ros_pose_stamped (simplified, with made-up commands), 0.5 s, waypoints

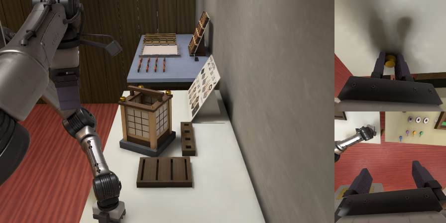R 319 -227 590, 0 0 -100, 9 -100 0, 94. L 348 -60 19, 0 0 -100, 91 -42 0, 26. Base. Camera 435 -863 854, 12 88 -45, 99 -15 -2
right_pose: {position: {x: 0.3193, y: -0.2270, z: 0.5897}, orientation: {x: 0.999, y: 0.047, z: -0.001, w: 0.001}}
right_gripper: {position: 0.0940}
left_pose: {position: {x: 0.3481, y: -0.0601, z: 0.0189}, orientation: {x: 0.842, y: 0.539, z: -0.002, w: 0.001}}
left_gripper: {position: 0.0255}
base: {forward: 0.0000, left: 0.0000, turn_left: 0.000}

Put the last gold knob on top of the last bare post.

right_pose: {position: {x: 0.3191, y: -0.2270, z: 0.6358}, orientation: {x: 0.999, y: 0.047, z: -0.001, w: 0.001}}
left_pose: {position: {x: 0.3479, y: -0.0611, z: 0.0734}, orientation: {x: 0.842, y: 0.539, z: -0.002, w: 0.001}}
left_gripper: {position: 0.0154}
